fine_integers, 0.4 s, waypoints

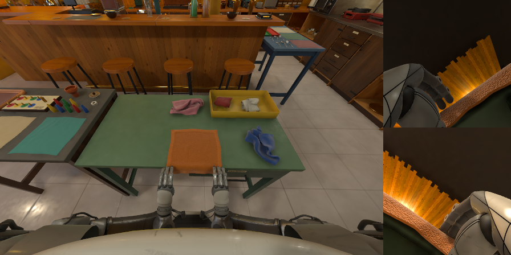R 368 -119 786, 100 -1 -8, 8 0 100, 40, tips 14 22 134, 25 78 136, 7 79 135, -11 77 131. L 369 104 786, 100 -1 -9, -9 1 -100, 40, tips 14 -22 134, 25 -79 136, 7 -77 135, -11 -76 131. Base. Head 0 50. Camera 129 0 1415, 64 0 -77, 0 -100 0
36843,-11898,78648,12718,12636,11649,4026,1389,2194,13383,2516,7821,13551,653,7859,13529,-1133,7740,13140,36910,10398,78571,-12650,12827,-11669,4014,1387,-2183,13390,2516,-7906,13570,672,-7728,13531,-1106,-7635,13133,0,0,0,-16,8715

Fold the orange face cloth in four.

36704,-11906,79352,12705,12620,11662,2641,1526,2919,13384,2517,7000,13553,652,7039,13530,-1131,6914,13141,36819,10405,79232,-12625,12803,-11691,2546,1523,-2909,13391,2516,-6917,13572,671,-6904,13528,-1104,-6908,13133,-33,-5,0,-11,8715
